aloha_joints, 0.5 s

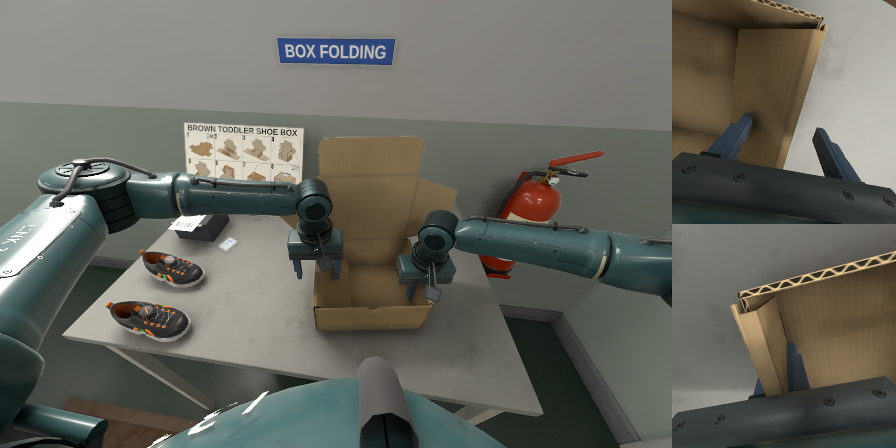R joints 80 33 -101 98 79 -75 57, 450 -127 33, 1 0 -100, -17 99 0, 9. L joints 86 32 -99 101 84 -80 81, 441 105 83, 0 1 -100, -18 98 1, 76. Torso joints 416. Base. Head 9 41. Camera 112 13 532, 74 11 -66, 15 -99 0
[1.498, 0.550, -1.733, 1.767, 1.466, -1.393, 1.409, 0.69, 1.400, 0.582, -1.759, 1.703, 1.379, -1.313, 0.988, 0.08, 0.416, 0.000, 0.000, 0.000, 0.151, 0.720]

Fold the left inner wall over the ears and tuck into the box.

[1.449, 0.439, -1.813, 1.688, 1.403, -1.462, 1.465, 0.12, 1.399, 0.584, -1.757, 1.700, 1.385, -1.313, 0.985, 0.06, 0.416, 0.000, 0.000, 0.000, 0.150, 0.719]
